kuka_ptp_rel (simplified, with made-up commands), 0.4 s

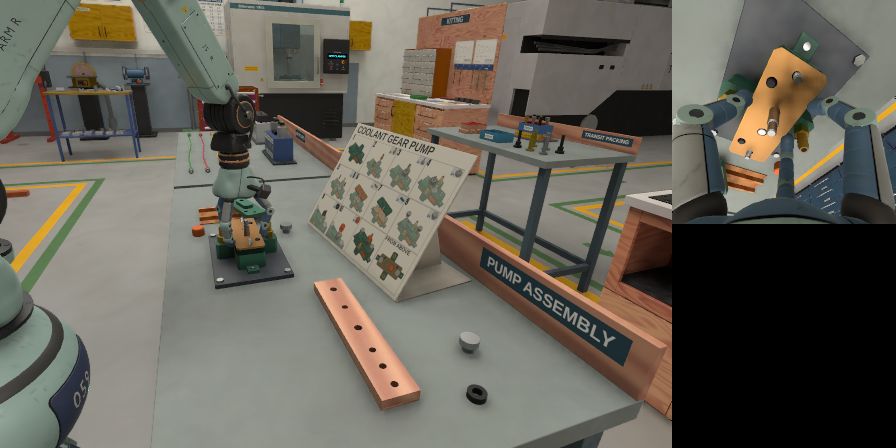R joints -36 22 118 -9 34 -137, 332 252 65, 1 0 -100, -100 0 -1, 63, tips 0 -47 147, 29 21 145, -29 22 145. Torso joints 274. Base. Camera 263 -536 409, 32 87 -38, 94 -33 2

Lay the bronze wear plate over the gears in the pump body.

PTP_REL {A1 -0.06, A2 -0.38, A3 -0.02, A4 0.07, A5 0.39, A6 -0.04}
GRIP(48.4)
